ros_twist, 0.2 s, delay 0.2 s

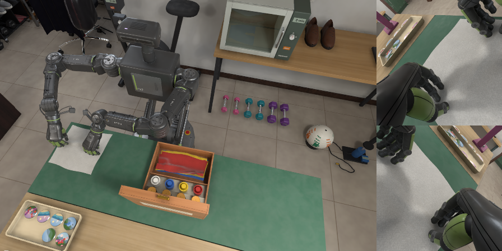R 451 -373 775, 1 -1 -100, 95 31 1, 11, tips 15 27 124, 21 52 126, 4 53 125, -13 53 122, -28 51 109. L 451 -201 775, 0 0 -100, -92 38 0, 16, tips 15 -31 125, 21 -71 125, 4 -53 125, -13 -51 122, -28 -53 109. Base. Camera 861 398 1864, -53 -12 -84, -24 97 1

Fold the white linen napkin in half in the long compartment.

right_twist: {linear: {x: 0.002, y: 0.000, z: -0.001}, angular: {x: 0.00, y: 0.00, z: 0.00}}
right_gripper: {position: 0.000}
right_thumb: {thumb_x: 0.002, thumb_y: 0.042, thumb_z: -0.007}
right_index: {index_x: -0.002, index_y: -0.012, index_z: -0.007}
right_middle: {middle_x: -0.001, middle_y: -0.006, middle_z: -0.005}
right_ring: {ring_x: 0.000, ring_y: -0.005, ring_z: 0.000}
right_little: {little_x: 0.000, little_y: 0.000, little_z: 0.000}
left_twist: {linear: {x: 0.005, y: -0.001, z: 0.000}, angular: {x: 0.00, y: 0.00, z: 0.00}}
left_gripper: {position: 0.000}
left_thumb: {thumb_x: 0.010, thumb_y: -0.091, thumb_z: -0.033}
left_index: {index_x: -0.002, index_y: 0.045, index_z: -0.010}
left_middle: {middle_x: 0.005, middle_y: 0.008, middle_z: -0.014}
left_ring: {ring_x: 0.000, ring_y: -0.045, ring_z: 0.001}
left_little: {little_x: -0.002, little_y: -0.045, little_z: 0.001}
cmd_vel: {linear: {x: 0.000, y: 0.000}, angular: {z: 0.00}}
